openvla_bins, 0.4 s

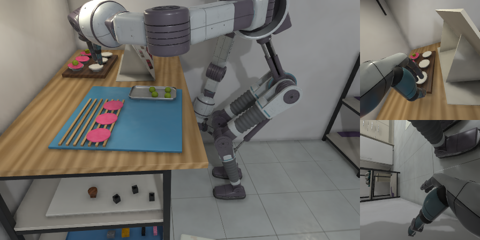R 366 69 1908, 83 -29 49, 42 88 -20, 119, tips 21 -14 152, 30 130 154, 6 130 155. L -383 -289 1127, 6 72 69, 48 59 -65, 31, tips 22 -32 153, 34 -83 155, 9 -84 155. Base. Camera 1306, 3 -84 -54

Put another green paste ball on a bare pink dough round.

128 128 128 128 128 128 255 128 128 128 128 128 128 128 128 128 186 160 91 128 118 122 66 128 128 128 128 128 128 128 128 128 128 128 128
